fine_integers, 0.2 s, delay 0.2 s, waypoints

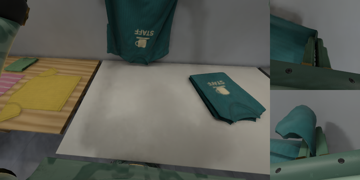R 812 -151 593, 93 36 7, 36 -93 1, 6. L 787 183 596, 97 -8 -22, 22 -1 98, 4. Base. Camera 166 6 487, 62 5 -78, 8 -100 0
81211,-15118,59274,-19460,-3642,-20920,606,78721,18254,59557,14019,13057,10349,387,0,0,0

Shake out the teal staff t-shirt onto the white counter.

80215,-15202,56274,-19503,-3655,-20885,520,77725,18170,56557,13980,13048,10352,31,32,6,1
